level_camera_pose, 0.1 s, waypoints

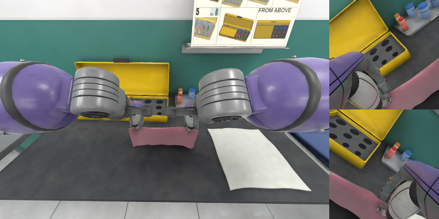R 83 287 260, 0 100 1, 6 -1 100, 1, tips 16 41 122, 21 58 125, 4 58 124, -12 53 122. L -92 288 270, 0 100 2, -6 2 -100, 1, tips 17 -41 122, 21 -57 125, 4 -57 125, -13 -53 122. Base. Head 0 38. Camera 414, 0 62 79, 100 0 0
R521572315500600501506499600001t500500500i500500500m500500500r500500500 L477572317500600502494502400001t500500500i500500500m500500500r500500500 B500500500 E500500

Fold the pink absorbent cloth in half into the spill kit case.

R521569316500600502506498600000t502513495i500490496m500497499 L477569318500600502494502400000t501487495i500509497m501504498r500499500
